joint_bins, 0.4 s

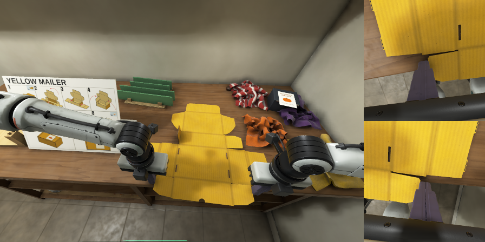R joints 73 69 -99 138 67 -79 78, 281 -253 25, 0 -1 -100, -11 -99 1, 0. L joints 89 32 -112 124 76 -73 89, 318 107 23, 0 1 -100, -10 -99 -1, 0. Torso joints 379. Base. Head 0 49. Camera 148 0 535, 66 0 -75, 0 -100 0

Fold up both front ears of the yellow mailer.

135 127 135 133 139 120 130 10 136 127 133 132 138 124 129 0 128 128 128 128 128 128
